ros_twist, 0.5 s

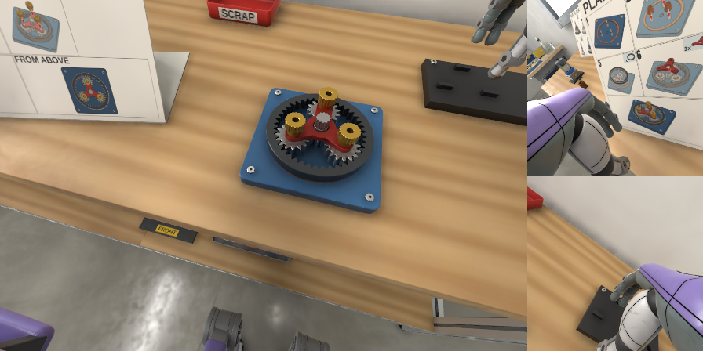R 560 -194 112, 0 0 -100, 100 0 0, 60, tips 15 9 125, 24 84 125, 6 84 125, -10 40 66. L 291 539 112, 0 0 -100, -50 -86 0, 36, tips 15 -21 124, 24 -72 125, 6 -72 125, -10 -40 66. Base. Head 15 60. Camera 189 18 302, 49 13 -86, 26 -96 0

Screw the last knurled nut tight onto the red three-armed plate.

finished: true
